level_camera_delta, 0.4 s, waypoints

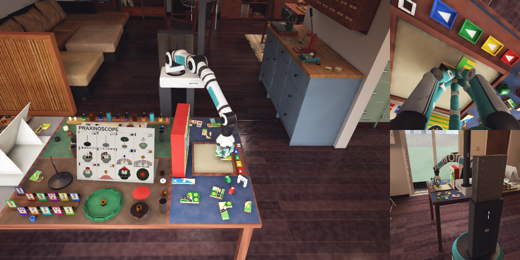R 193 1052 1153, -2 100 -4, -41 -5 -91, 6, tips 0 -11 146, 11 -4 146, 6 9 146, -7 9 146, -11 -4 146. Base. Camera 1880, 1 60 80, 100 -2 0

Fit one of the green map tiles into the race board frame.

R501501503500498499494t500512493i482505488m491487490r510485488l517506489 B500500500
